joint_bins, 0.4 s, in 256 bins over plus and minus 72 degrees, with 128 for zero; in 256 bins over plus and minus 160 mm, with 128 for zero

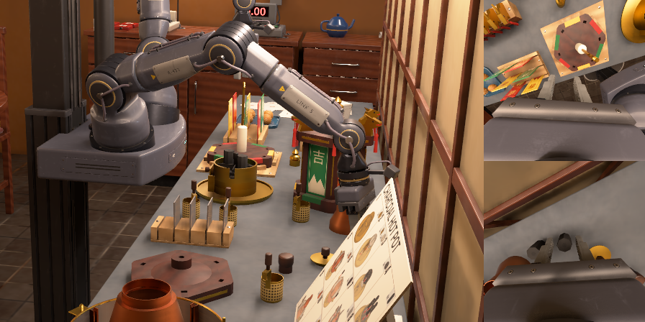R joints 15 63 0 56 -28 45 19, 658 -361 43, 20 -7 -98, -33 -94 0, 44. L joints 8 -7 -10 122 -23 61 -32, 291 343 261, 0 0 -100, -42 -91 0, 37. Torso joints 528. Base. Camera 579 -1893 651, -12 95 -28, 99 13 4

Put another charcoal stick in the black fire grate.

128 128 128 128 128 128 128 59 128 128 128 128 128 128 128 85 128 128 128 128
